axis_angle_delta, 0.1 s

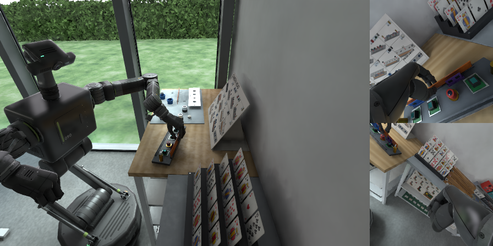R 344 -308 166, -1 0 -100, 94 33 0, 0, tips 21 44 80, 17 48 125, 6 43 74, -10 40 66, -22 39 59. L 526 217 44, 10 0 -100, -99 -7 -10, 3, tips 15 -37 124, 23 -55 126, 6 -55 126, -10 -43 56, -22 -42 51. Base. Camera 837 -506 654, -29 78 -55, 94 33 -3

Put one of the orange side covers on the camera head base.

right position: 0.0 0.0 0.0; thumb: 0.0 0.0 0.0; index: 0.0 0.0 0.0; middle: 0.0 0.0 0.0; ring: 0.0 0.0 0.0; little: 0.0 0.0 0.0
left position: -0.4 1.2 2.8; rotation: 0.00 -0.26 0.96 0.3; gripper: 1.0; thumb: 0.0 0.5 0.0; index: 0.0 -0.5 0.0; middle: 0.0 -0.5 0.0; ring: 0.0 0.1 0.1; little: 0.0 0.1 0.1
base: 0.0 0.0 0.0
